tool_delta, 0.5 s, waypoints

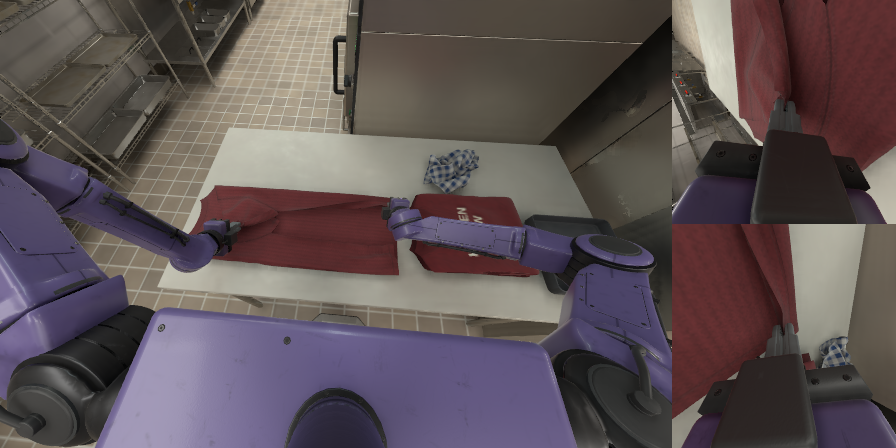R 189 644 406, 5 70 71, 6 -71 70, 5. L -324 640 329, 5 71 70, -6 71 -70, 3. Base. Head 5 62. Camera 674, 0 88 47, 100 0 0

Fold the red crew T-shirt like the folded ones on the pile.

R500501498500500500527 L500500500500500500528 B500500500 E500499
